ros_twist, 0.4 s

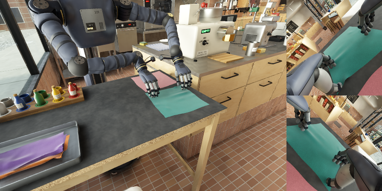R 461 127 20, 14 -3 -99, 99 -6 14, 51, tips 15 14 125, 21 80 125, 4 81 125, -13 81 122, -28 83 109. L 510 311 19, 14 -3 -99, -89 43 -14, 53, tips 15 -13 124, 21 -80 125, 4 -81 125, -13 -81 122, -28 -83 110. Base. Camera 1002 -326 422, -70 50 -51, 61 79 -6

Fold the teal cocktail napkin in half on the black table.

right_twist: {linear: {x: 0.007, y: -0.004, z: 0.026}, angular: {x: 0.00, y: 0.01, z: -0.05}}
right_gripper: {position: 0.058}
right_thumb: {thumb_x: -0.001, thumb_y: 0.002, thumb_z: 0.000}
right_index: {index_x: 0.000, index_y: 0.000, index_z: 0.000}
right_middle: {middle_x: 0.000, middle_y: 0.000, middle_z: 0.000}
right_ring: {ring_x: 0.000, ring_y: 0.000, ring_z: 0.000}
right_little: {little_x: 0.000, little_y: 0.000, little_z: 0.000}
left_twist: {linear: {x: 0.005, y: -0.003, z: 0.028}, angular: {x: 0.00, y: 0.00, z: -0.07}}
left_gripper: {position: 0.056}
left_thumb: {thumb_x: 0.001, thumb_y: -0.008, thumb_z: 0.000}
left_index: {index_x: 0.000, index_y: 0.000, index_z: 0.000}
left_middle: {middle_x: 0.000, middle_y: 0.000, middle_z: 0.000}
left_ring: {ring_x: 0.000, ring_y: 0.000, ring_z: 0.000}
left_little: {little_x: 0.000, little_y: 0.000, little_z: 0.000}
cmd_vel: {linear: {x: 0.000, y: 0.000}, angular: {z: 0.000}}
